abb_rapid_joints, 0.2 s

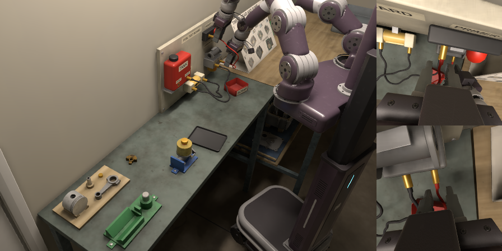R joints -17 55 16 68 12 27 -13, 583 -8 106, 21 17 -96, 34 -94 -9, 27. L joints -14 39 6 78 -7 42 39, 592 78 265, 27 2 -96, 34 -94 8, 27. Torso joints 820. Base. Camera -491 1110 959, 60 -48 -64, -61 -79 3
T_ROB_R: MoveAbsJ [-16.9,55.0,16.1,67.8,12.4,27.2,-12.7], vmax, fine, tool0;
T_ROB_R: g_MoveTo 27.3;
T_ROB_L: MoveAbsJ [-13.7,39.4,6.4,77.7,-6.8,41.6,38.9], vmax, fine, tool0;
T_ROB_L: g_MoveTo 27.3;
Set_torso [820.3];
Set_base [0.0,0.0,0.0];

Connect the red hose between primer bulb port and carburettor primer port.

T_ROB_R: MoveAbsJ [-16.9,55.0,16.1,67.8,12.4,27.2,-12.8], vmax, fine, tool0;
T_ROB_L: MoveAbsJ [-13.7,39.4,6.5,77.8,-6.7,41.7,38.9], vmax, fine, tool0;
